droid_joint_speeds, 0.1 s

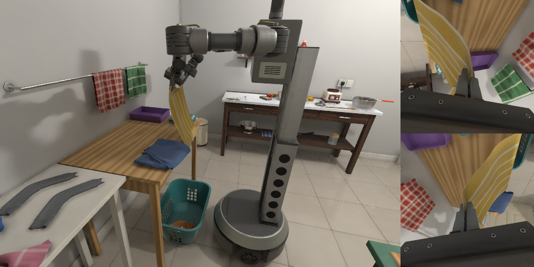R joints 85 42 -89 109 -55 -16 55, 587 -162 461, 41 41 -81, -90 1 -44, 2. L joints 89 26 -95 104 -52 -19 65, 590 48 460, 39 -43 -81, 90 -1 44, 2. Torso joints 933. Base. Camera 177 1171 714, 18 -89 -42, -98 -21 2

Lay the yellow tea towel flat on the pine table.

[-0.21, -0.11, -0.09, -0.47, 0.51, -0.14, -0.63, 1.00, -0.23, -0.06, -0.06, -0.45, 0.46, -0.15, -0.65, 1.00, 0.009, 0.000, 0.000, 0.00]
